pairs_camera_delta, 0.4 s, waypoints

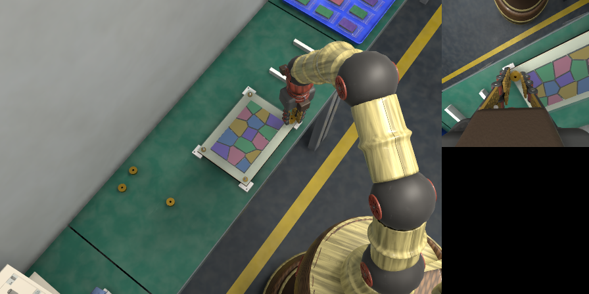R 221 -92 1626, 3 39 92, -89 44 -16, 24. Base. Camera 1520, -3 -39 -92

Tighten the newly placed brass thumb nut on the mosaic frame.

position x=+0 y=+0 z=+0 rotation rx=-0.4 ry=-4.2 rz=-10.1 grip=+15 | base forward=+0 left=+0 turn_left=+0.0
